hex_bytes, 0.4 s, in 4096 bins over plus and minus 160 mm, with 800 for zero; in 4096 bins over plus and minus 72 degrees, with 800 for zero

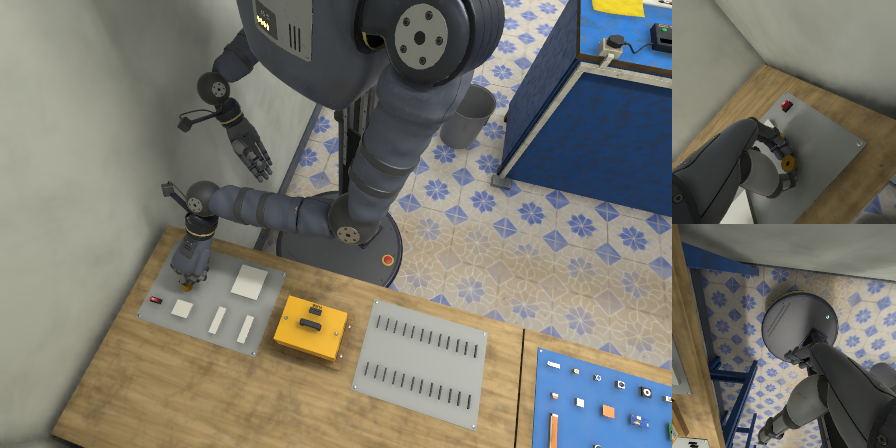R -200 776 526, 61 37 -70, -21 93 31, 96, tips 15 -12 123, 21 106 124, 4 106 125, -13 107 122, -28 104 102. L -339 825 283, 0 100 1, 53 0 85, 23, tips 15 -28 125, 23 -66 126, 6 -66 126, -10 -40 66, -21 -39 59. Base. Camera 847, -1 90 44, 100 1 0

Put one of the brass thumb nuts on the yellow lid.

8008008008008008000008008008008008008008008008008008008008008008007F8805818800800800F697FF7C57F880083980080082E7F8800800800800800800800800800
